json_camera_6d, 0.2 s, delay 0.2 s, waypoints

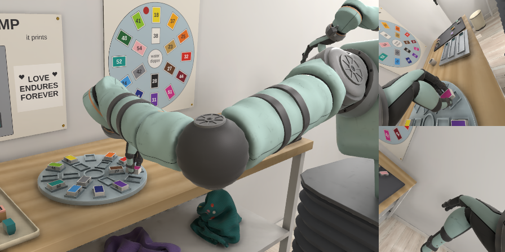R 424 -203 1300, -5 95 31, -54 -29 79, 81, tips 13 -10 103, 18 89 104, 3 90 105. L -122 88 843, -5 93 36, -20 34 -92, 14, tips 13 -25 105, 19 -51 106, 4 -53 105. Base. Camera 1199, 5 -95 -31
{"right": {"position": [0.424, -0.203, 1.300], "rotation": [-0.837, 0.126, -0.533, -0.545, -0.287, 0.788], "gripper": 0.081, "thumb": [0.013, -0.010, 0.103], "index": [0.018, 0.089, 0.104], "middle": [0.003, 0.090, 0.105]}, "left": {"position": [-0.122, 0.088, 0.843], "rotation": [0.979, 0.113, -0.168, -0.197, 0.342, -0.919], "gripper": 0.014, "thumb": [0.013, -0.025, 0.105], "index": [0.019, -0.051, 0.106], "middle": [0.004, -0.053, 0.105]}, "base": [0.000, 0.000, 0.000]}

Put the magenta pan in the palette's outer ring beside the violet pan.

{"right": {"position": [0.424, -0.203, 1.301], "rotation": [-0.836, 0.127, -0.533, -0.546, -0.287, 0.787], "gripper": 0.081, "thumb": [0.013, -0.010, 0.103], "index": [0.018, 0.089, 0.104], "middle": [0.003, 0.090, 0.105]}, "left": {"position": [-0.124, 0.097, 0.845], "rotation": [0.979, 0.113, -0.167, -0.196, 0.339, -0.920], "gripper": 0.000, "thumb": [0.016, -0.043, 0.098], "index": [0.017, -0.038, 0.102], "middle": [0.003, -0.048, 0.103]}, "base": [0.000, 0.000, -0.001]}
